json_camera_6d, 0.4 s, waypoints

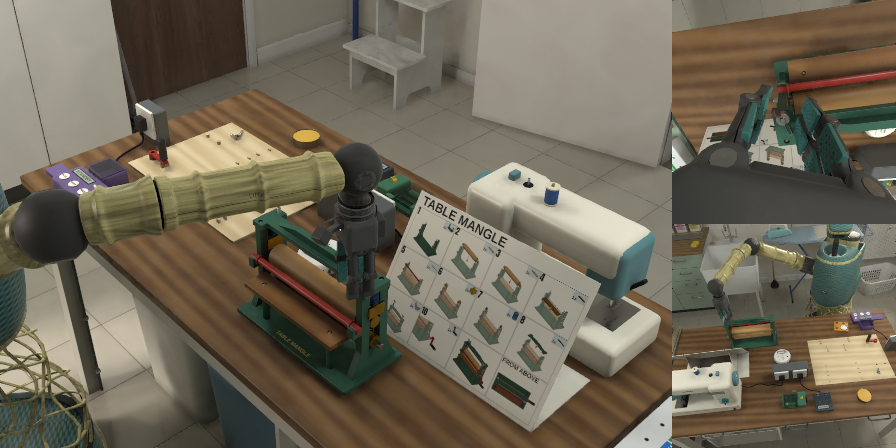R 35 100 1535, 1 82 57, -30 -54 78, 42. Base. Camera 1204, -1 -82 -57
{"arm": {"position": [0.035, 0.100, 1.535], "rotation": [-0.952, 0.179, -0.247, -0.305, -0.540, 0.784], "gripper": 0.042}, "base": [0.000, 0.000, 0.000]}

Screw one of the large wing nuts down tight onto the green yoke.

{"arm": {"position": [0.048, 0.096, 1.542], "rotation": [-0.944, 0.193, -0.267, -0.330, -0.536, 0.777], "gripper": 0.042}, "base": [0.000, 0.000, 0.000]}
